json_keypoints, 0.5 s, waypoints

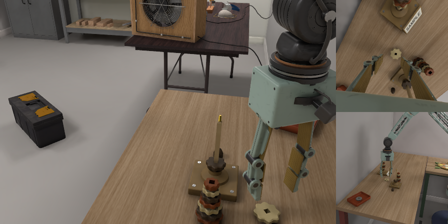R 788 276 895, 1 2 -100, -88 -48 -2, 70. Base. Camera 690 -229 1323, -20 85 -49, 97 23 0
{"arm": {"points": [786.5, 274.2, 1014.5, 827.5, 297.9, 895.4, 748.3, 254.7, 893.7]}, "base": [0.0, 0.0, 0.000]}

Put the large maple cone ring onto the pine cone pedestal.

{"arm": {"points": [782.9, 254.2, 990.5, 821.4, 277.7, 870.6, 744.1, 231.4, 870.5]}, "base": [-0.4, -0.1, 0.000]}
